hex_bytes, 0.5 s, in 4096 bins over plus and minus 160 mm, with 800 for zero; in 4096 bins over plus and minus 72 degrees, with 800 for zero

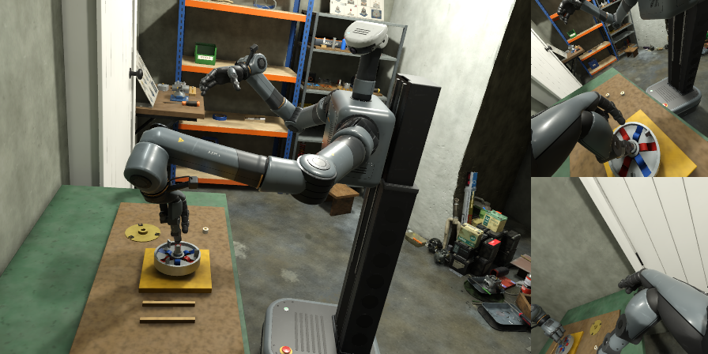R -116 297 1468, -2 38 -92, -100 5 4, 96, tips 17 -13 122, 29 106 124, 6 107 125, -18 107 121. L -134 529 878, 22 97 -7, 0 -7 -100, 16, tips 17 -24 124, 26 -70 125, 6 -44 75, -13 -40 67. Camera 648, 5 38 92, 99 -13 0

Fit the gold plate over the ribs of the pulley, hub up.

8018008028018008000008008008008008008008008008008008008007A97877948077E67FFD3F800800800800800800800800800800800800
